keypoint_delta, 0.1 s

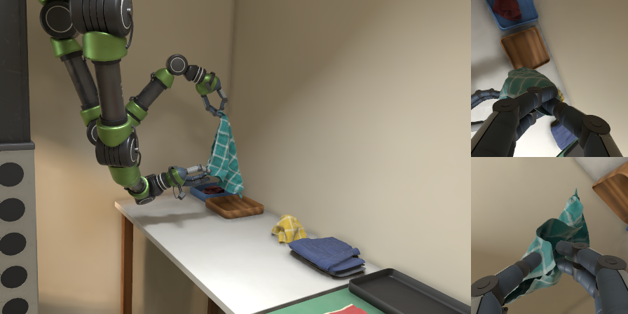R -84 379 1514, 88 -5 47, -29 73 61, 17, tips 0 -18 145, 12 16 147, -12 16 147. L -47 154 1575, 43 86 27, 89 -45 2, 0, tips 0 -1 144, 12 1 145, -12 -5 148. Base. Camera 1376, 1 20 98, 100 -6 0

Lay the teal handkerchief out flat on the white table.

R500500500498506505502494495t500504500i500495500m500495500 L500500500t500477485i500518490m500523487 B500500500
